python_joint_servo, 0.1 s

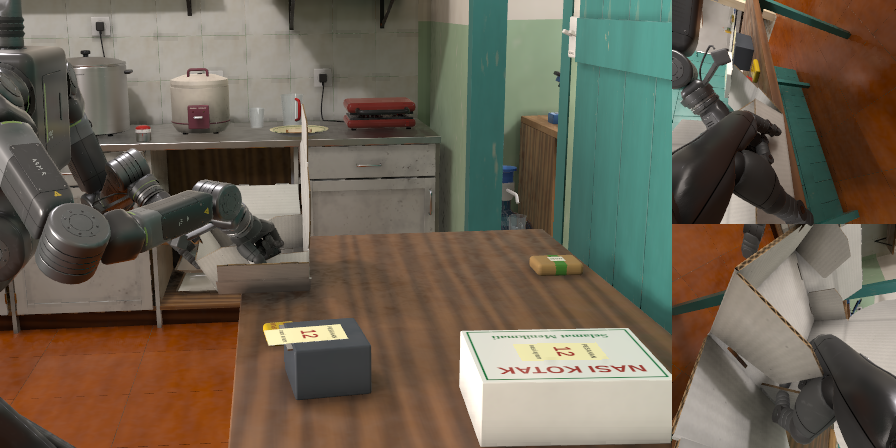R joints 41 41 -56 105 55 -47 -50, 489 -101 31, 55 -3 -84, 2 100 -2, 0, tips 16 33 108, 20 48 105, 6 46 62, -10 43 56, -22 41 51. L joints 15 22 -58 133 -1 -76 -18, 322 3 46, 55 17 -82, -29 96 0, 71, tips 15 12 123, 15 -104 124, 6 -44 74, -10 -40 66, -22 -39 59. Torso joints 307. Base. Camera 505 -1779 543, 6 97 -24, 100 -7 -1
right.servo_j([0.710, 0.712, -0.981, 1.828, 0.958, -0.824, -0.866])
right.gripper.move(0.000)
right.move_thumb(0.016, 0.033, 0.108)
right.move_index(0.020, 0.048, 0.105)
right.move_middle(0.006, 0.046, 0.062)
right.move_ring(-0.010, 0.043, 0.056)
right.move_little(-0.022, 0.041, 0.051)
left.servo_j([0.264, 0.392, -1.019, 2.322, -0.009, -1.333, -0.307])
left.gripper.move(0.071)
left.move_thumb(0.015, 0.012, 0.123)
left.move_index(0.015, -0.104, 0.124)
left.move_middle(0.006, -0.044, 0.074)
left.move_ring(-0.010, -0.040, 0.066)
left.move_little(-0.022, -0.039, 0.059)
torso.move(0.307)
base.move(0.000, 0.000, 0.000)

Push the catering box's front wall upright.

right.servo_j([0.617, 0.708, -0.961, 1.908, 0.654, -0.779, -0.755])
right.move_thumb(0.019, 0.046, 0.101)
right.move_index(0.021, 0.044, 0.102)
right.move_middle(0.006, 0.046, 0.064)
right.move_ring(-0.011, 0.043, 0.056)
right.move_little(-0.021, 0.041, 0.051)
left.servo_j([0.319, 0.368, -0.987, 2.289, 0.034, -1.349, -0.322])
left.move_index(0.015, -0.105, 0.124)
left.move_little(-0.021, -0.039, 0.059)
